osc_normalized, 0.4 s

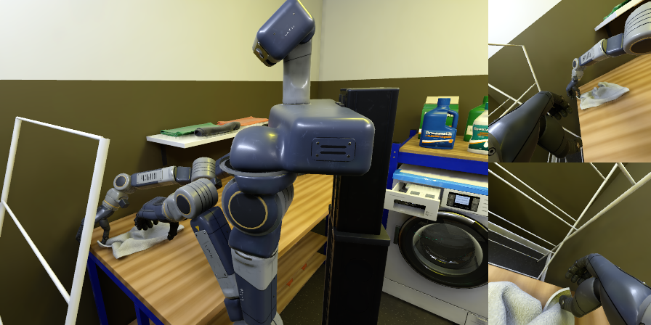R 733 -56 829, 7 8 -99, 66 74 11, 33, tips 15 23 124, 21 71 126, 4 72 125, -13 72 122, -27 74 109. L 375 64 997, 30 -26 -92, -88 30 -37, 50, tips 15 -14 124, 21 -79 125, 4 -80 125, -12 -80 121, -28 -82 109. Base. Camera 10 611 1354, 23 -93 -28, -97 -23 -3

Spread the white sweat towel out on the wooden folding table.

[-0.007, -0.009, 0.002, 0.000, 0.000, 0.000, 0.43, 0.000, 0.027, 0.000, 0.000, -0.030, 0.004, 0.000, -0.026, 0.000, 0.000, -0.027, 0.000, 0.000, -0.024, 0.000, 0.000, 0.000, 0.000, 0.000, 0.000, 0.000, -0.05, 0.000, 0.000, 0.000, 0.000, 0.000, 0.000, 0.000, 0.000, 0.000, 0.000, 0.000, 0.000, 0.000, 0.000, 0.000, 0.000, 0.000, 0.000]
